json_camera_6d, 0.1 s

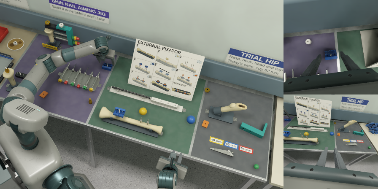R 169 291 1506, 26 -22 94, 92 35 -17, 26. L -225 -209 2017, 1 30 96, 97 24 -9, 81. Base. Camera 1635, 6 -55 -83
{"right": {"position": [0.169, 0.291, 1.506], "rotation": [0.295, -0.909, -0.294, 0.920, 0.353, -0.170], "gripper": 0.026}, "left": {"position": [-0.225, -0.209, 2.017], "rotation": [0.250, -0.926, 0.284, 0.968, 0.235, -0.086], "gripper": 0.081}, "base": [0.000, 0.000, 0.000]}

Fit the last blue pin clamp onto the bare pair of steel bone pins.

{"right": {"position": [0.169, 0.291, 1.506], "rotation": [0.295, -0.909, -0.293, 0.920, 0.353, -0.170], "gripper": 0.026}, "left": {"position": [-0.226, -0.196, 2.042], "rotation": [0.251, -0.926, 0.283, 0.968, 0.235, -0.087], "gripper": 0.081}, "base": [0.000, 0.000, 0.000]}
